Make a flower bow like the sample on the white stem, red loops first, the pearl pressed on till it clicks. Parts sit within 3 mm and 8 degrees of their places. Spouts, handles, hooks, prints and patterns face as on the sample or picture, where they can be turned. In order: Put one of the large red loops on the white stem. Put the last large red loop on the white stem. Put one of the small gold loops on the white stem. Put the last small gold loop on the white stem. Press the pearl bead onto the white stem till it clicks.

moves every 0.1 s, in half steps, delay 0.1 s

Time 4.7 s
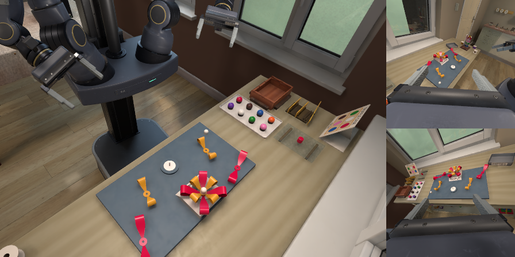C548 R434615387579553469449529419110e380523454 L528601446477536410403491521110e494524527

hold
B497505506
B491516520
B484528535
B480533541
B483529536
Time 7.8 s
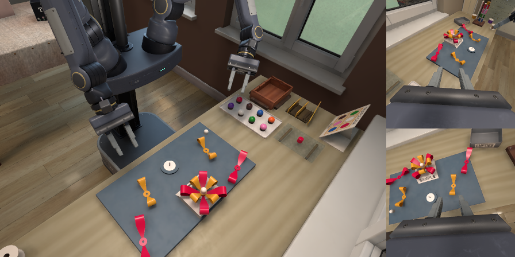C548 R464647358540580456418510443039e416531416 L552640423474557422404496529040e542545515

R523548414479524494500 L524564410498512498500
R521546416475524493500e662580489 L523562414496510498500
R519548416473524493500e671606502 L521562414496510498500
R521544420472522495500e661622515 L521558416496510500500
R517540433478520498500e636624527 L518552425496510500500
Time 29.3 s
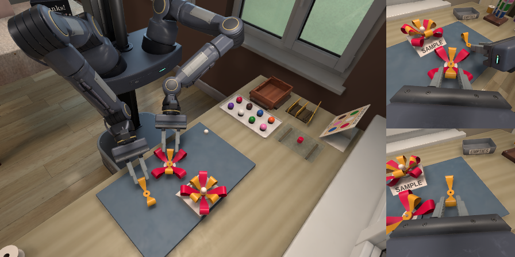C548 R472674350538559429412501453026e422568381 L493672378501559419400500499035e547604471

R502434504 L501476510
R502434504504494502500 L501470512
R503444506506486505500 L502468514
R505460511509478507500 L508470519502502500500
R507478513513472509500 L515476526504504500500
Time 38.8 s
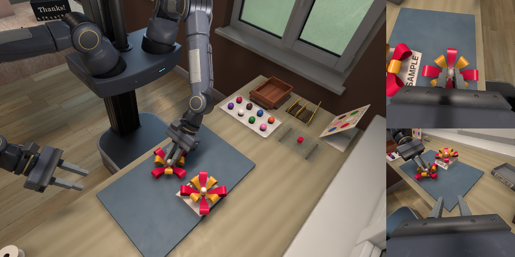C548 R435655338582557499499500400035e347599402 L492674368457580457430501571017e510575452

L498522502
R500500500
Re498510502
L500520504
L500514504
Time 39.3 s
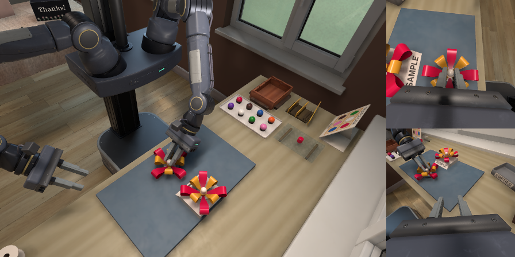C548 R435655338582557499499500400035e347600402 L492674368457579457430500571017e510576452

L499508506
L499500506
L499496506
L501492506
hold
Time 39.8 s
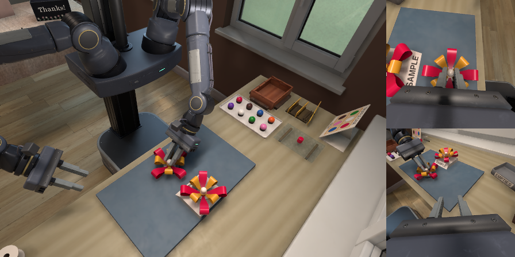C548 R435655338582557499499501400035e347601402 L492674368457580458430500571017e510575452

hold
hold
hold
hold
L500496502
L500492502
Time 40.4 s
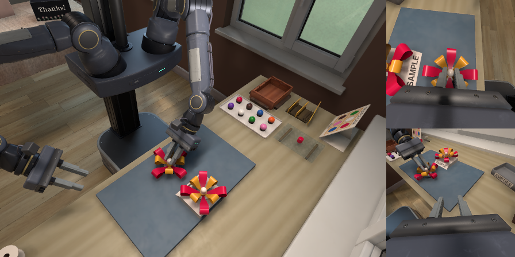C548 R435655338582557499499501400035e347601402 L493673369457580458430500571017e510575452

L500484502
L500482504
L500486504
L500494502
L500504502
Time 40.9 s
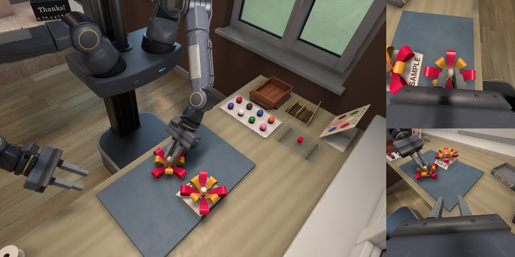C548 R435655338582557499499501400035e347601402 L492670369457580458430500571017e509572453

L500514502
L500518502
L500518502
L500518502
L498518502
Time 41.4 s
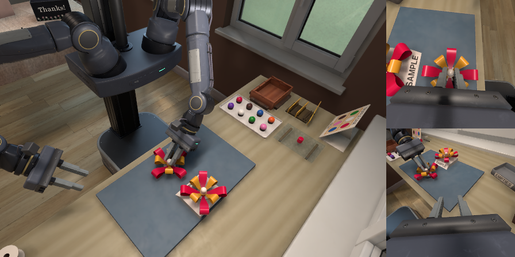C548 R435655338582557499499501400035e347601402 L492674368457580458430500571017e510575452

L498524502
L498530502
L498532502
L498534504
hold
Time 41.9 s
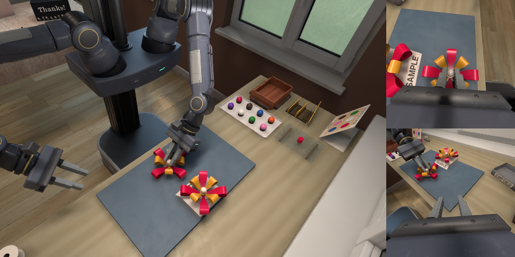C548 R435655338582557499499500400035e347601402 L492674368456579457430500571017e511577452

L498534504
L498530504
L500524504
L499514506
L501504508
L501498508
L501494506
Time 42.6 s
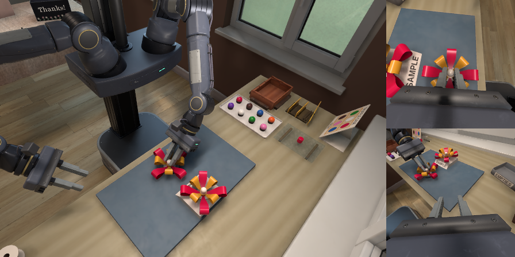C548 R435655338582557499499501400035e347601402 L492674368457579457430500571017e510576452

hold
hold
hold
hold
hold
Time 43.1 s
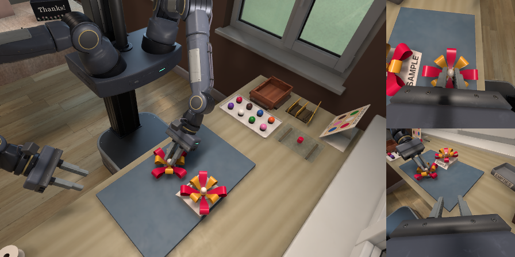C548 R435655338582557499499501400035e347601402 L493673368457580458430500571017e510575452

L500494504
L500492504
L500488502
L500486502
L500492502
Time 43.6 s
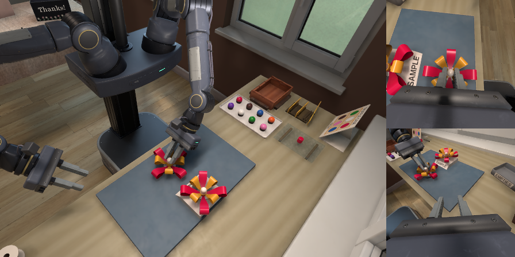C548 R435655338582557499499501400035e347601402 L493671369457580458430500571017e510574453

L500504502
L500514502
L500520502
L498522502
L498520502
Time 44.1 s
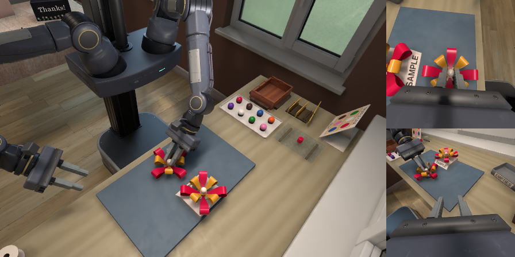C548 R435655338582557499499501400035e347601402 L492674368457580458430500571017e510575452

L498528504
L498536502
L498540502
L498542504
L498542504
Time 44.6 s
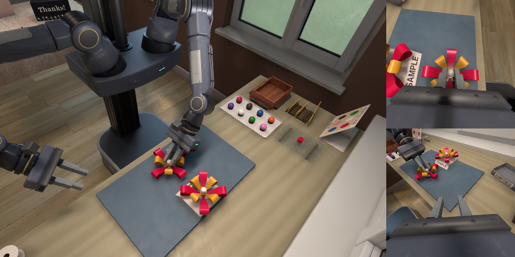C548 R435655338582557499499500400035e347601402 L492674368456579456430500571017e511577452

hold
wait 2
L498538504
L498534504
L499526506
L499516506
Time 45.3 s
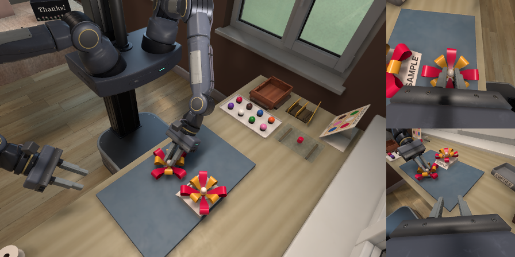C548 R435655338582557499499500400035e347601402 L492674368456579456430500571017e511577452

L501508506
L501498508
L501494508
L501492506
hold
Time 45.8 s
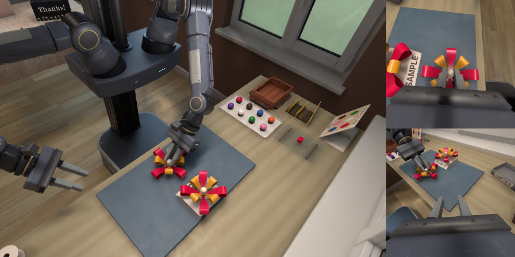C548 R435655338582557500499501400035e347601402 L492674368457580458430500571017e510575452

hold
hold
hold
hold
L502498504500496500500
L502498504500488500500
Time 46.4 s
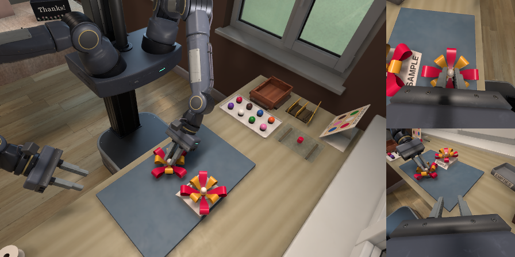C548 R435655338582557499499501400035e347601402 L492673368457580457430500571017e510575452

L502498504500478500500
L502498504500468500500
L502498504502464500500
L502498504502462500500
L502500504502460500500
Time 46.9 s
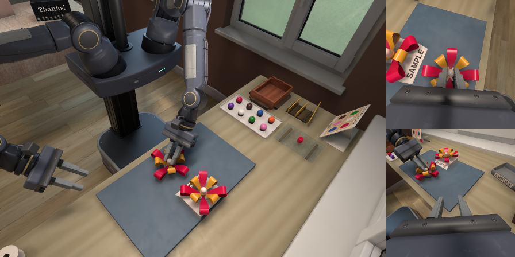C548 R435655338582557499499501400035e347601402 L493673368469579448414500552017e509571454

L502500504500460498500
L504500504500460498500
L504498504500462500500
L504498504502462500500
L502500504502464500500
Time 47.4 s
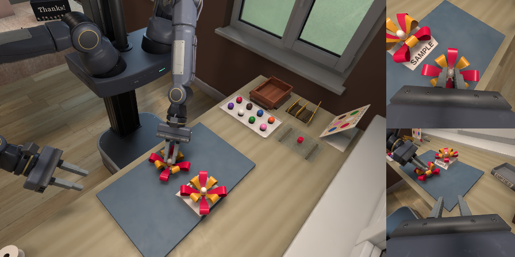C548 R435655338582557499499501400035e347601402 L493673368489579440402500519017e501566454

L502500504500472500500
L501500506500482500500
L502500504
L502502504500498500510
L501502506500500498505
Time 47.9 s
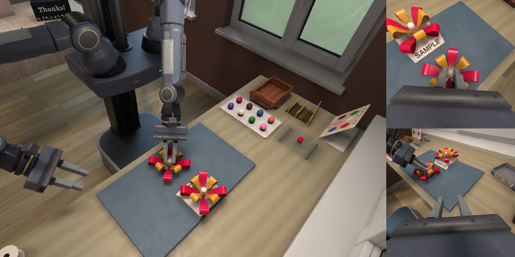C548 R435655338582557499499501400035e347601402 L493673368499580440400500501017e491565453

hold
hold
hold
hold
hold
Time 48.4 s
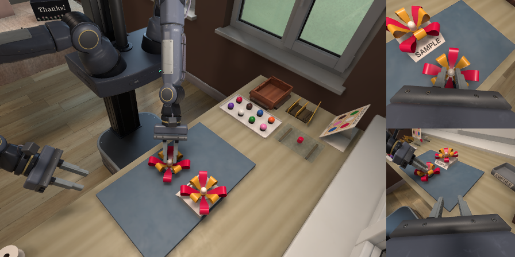C548 R435655338582557499499501400035e347601402 L494674368500580440400500501022e491565453

hold
L500490502
L500480502
L500464504
L499450510500500502523
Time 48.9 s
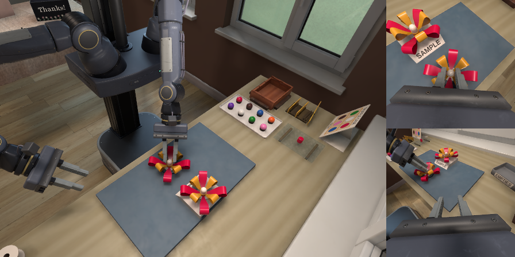C548 R435655338582557499499501400035e347601402 L493671368500580440400501501022e489564453

L499440524
L502436540
L502438557
L499440562
L501456550
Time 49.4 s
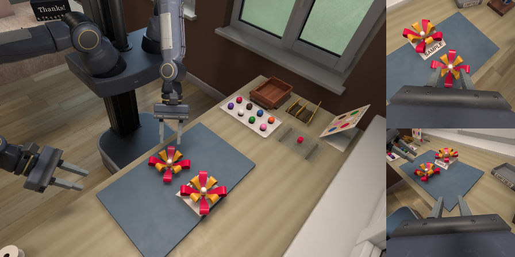C548 R435655338582557500499501400035e347601402 L493655377499580440400500501045e487550462

L500472534
L500488518
hold
hold
hold
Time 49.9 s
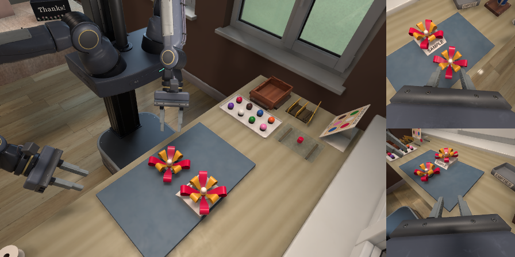C548 R435655338582557499499501400035e347601402 L493650383499580440400500501045e488543469

hold
hold
hold
hold
hold
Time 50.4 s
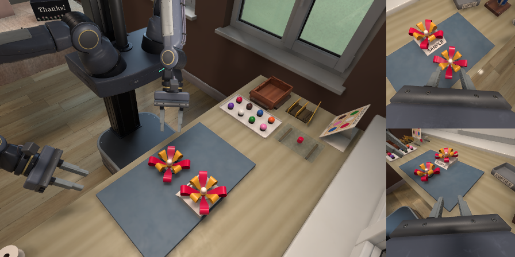C548 R435655338582557499499501400035e347601402 L493650383499580440400500501045e488543469

done
